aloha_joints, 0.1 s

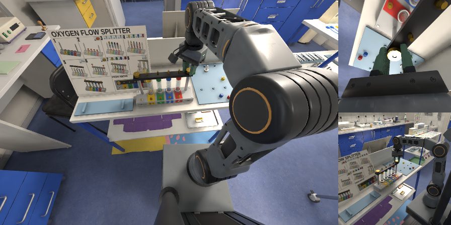R joints -11 1 96 0 83 -129, 432 71 164, 0 0 -100, 65 76 0, 26. Torso joints 302. Base. Camera 8 166 495, 52 -1 -86, -1 -100 0
[-0.188, 0.014, 1.683, -0.001, 1.446, -2.246, 0.28, 0.302, 0.000, 0.000, 0.000]

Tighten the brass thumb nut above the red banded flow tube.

[-0.187, 0.014, 1.683, 0.000, 1.446, -1.737, 0.00, 0.302, 0.000, 0.000, 0.000]
